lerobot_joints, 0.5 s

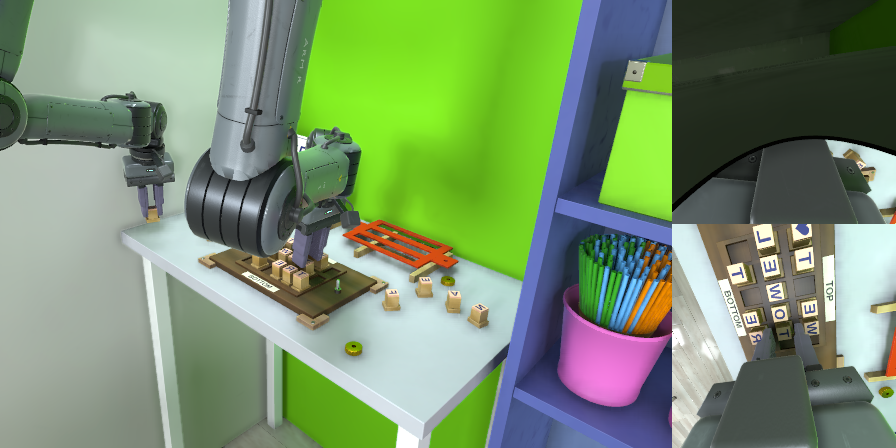R joints -16 -2 -22 101 -24 -81 -43, 296 -21 58, 1 21 -98, 100 -6 0, 30. L joints -30 -7 16 113 21 -75 30, 233 382 52, 7 16 -98, 92 -39 0, 19. Torso joints 621. Base. Camera -340 -587 495, 72 57 -40, 63 -77 4
{"right_j1.pos": -15.6, "right_j2.pos": -1.9, "right_j3.pos": -21.7, "right_j4.pos": 100.5, "right_j5.pos": -24.0, "right_j6.pos": -81.0, "right_j7.pos": -42.5, "right_grip.pos": 32, "left_j1.pos": -30.3, "left_j2.pos": -6.6, "left_j3.pos": 15.9, "left_j4.pos": 112.7, "left_j5.pos": 20.8, "left_j6.pos": -74.6, "left_j7.pos": 29.7, "left_grip.pos": 20, "t1.pos": 620.9, "forward.pos": 0.0, "left.pos": 0.0, "turn_left.pos": 0.0}

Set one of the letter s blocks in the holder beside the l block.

{"right_j1.pos": -15.6, "right_j2.pos": -2.5, "right_j3.pos": -17.1, "right_j4.pos": 103.1, "right_j5.pos": -22.5, "right_j6.pos": -83.5, "right_j7.pos": -40.6, "right_grip.pos": 42, "left_j1.pos": -31.4, "left_j2.pos": -2.6, "left_j3.pos": 9.7, "left_j4.pos": 118.2, "left_j5.pos": 26.7, "left_j6.pos": -82.3, "left_j7.pos": 34.6, "left_grip.pos": 0, "t1.pos": 620.9, "forward.pos": -0.1, "left.pos": 0.0, "turn_left.pos": 0.0}
